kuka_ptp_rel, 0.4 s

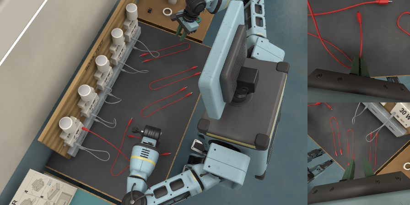R joints 125 76 -89 125 104 -84 -7, 400 -311 288, 16 23 -96, 83 -56 0, 24. L joints 102 52 -105 132 69 -76 66, 342 202 74, 4 -1 -100, -29 -96 0, 3. Torso joints 459. Base. Camera 219 489 1446, 13 -34 -93, -92 -39 1

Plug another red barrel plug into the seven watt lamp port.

R: PTP_REL {A1 -0.15, A2 0.02, A3 -0.13, A4 0.02, A5 -0.10, A6 0.13, A7 -0.04}
L: PTP_REL {A1 -5.04, A2 -4.61, A3 -3.35, A4 -2.40, A5 -2.08, A6 0.94, A7 3.29}
L: GRIP(0.0)
